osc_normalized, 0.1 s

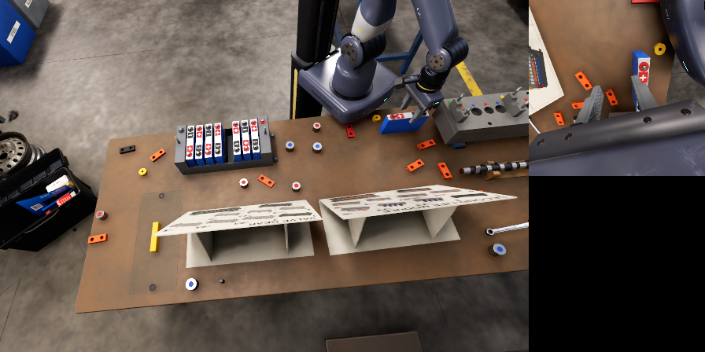R 309 -3 1033, 0 -1 -100, -95 30 0, 46. Base. Camera 527 -678 1756, -39 21 -90, 58 81 -7

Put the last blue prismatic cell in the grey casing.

[-0.041, 0.120, -0.059, -0.001, 0.000, -0.092, 0.16, 0.000, 0.000, 0.000]
